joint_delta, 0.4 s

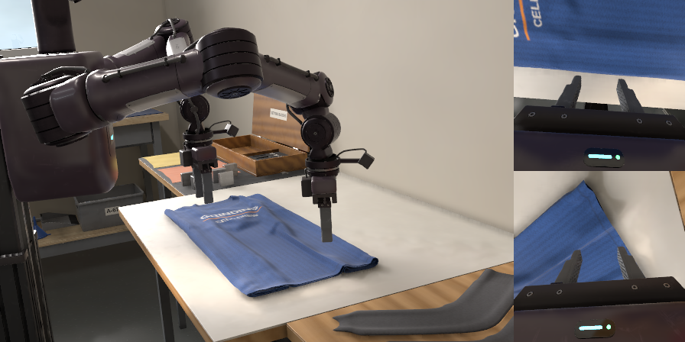R joints 104 26 -115 83 -73 14 -16, 546 -145 906, 0 -1 -100, -29 -96 1, 55. L joints 115 34 -110 134 -72 11 20, 325 102 947, 0 -1 -100, 21 -98 0, 55. Torso joints 709. Base. Camera 216 -1251 1307, 17 96 -22, 98 -19 -8

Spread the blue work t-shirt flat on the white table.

L497476505485502502484500 B500498519
